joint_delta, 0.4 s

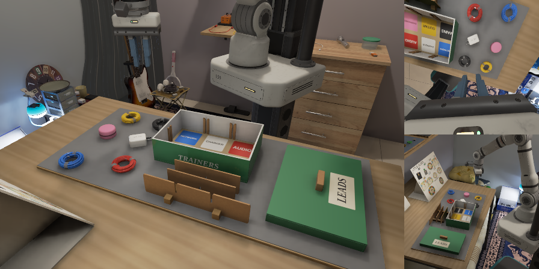R joints -1 16 115 0 50 -46, 507 8 219, -1 0 -100, 74 -68 0, 19. Torso joints 484. Camera 858 672 456, -54 -64 -54, -76 65 -1

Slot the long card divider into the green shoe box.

R362579431505486341497
